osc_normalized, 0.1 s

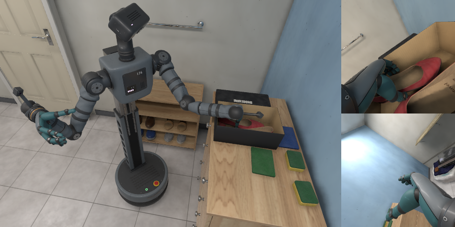R 310 -360 329, 58 80 11, 81 -58 -6, 96, tips 15 -12 123, 21 106 124, 4 106 125, -13 107 122, -28 104 102. L 471 397 51, -4 22 -97, 66 -73 -19, 66, tips 15 -6 124, 21 -87 125, 4 -88 125, -13 -87 121, -28 -89 109. Camera 930 -360 855, -60 42 -69, 57 82 1

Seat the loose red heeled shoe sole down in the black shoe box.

[0.040, 0.102, -0.029, -0.055, -0.014, 0.071, -1.00, 0.000, 0.000, 0.000, 0.000, 0.000, 0.000, 0.000, 0.000, 0.000, 0.000, 0.000, 0.000, 0.000, 0.000, 0.000, 0.000, -0.001, 0.099, 0.000, 0.000, 0.000, -0.41, 0.000, 0.000, 0.000, 0.000, 0.000, 0.000, 0.000, 0.000, 0.000, 0.000, 0.000, 0.000, 0.000, 0.000, 0.000]
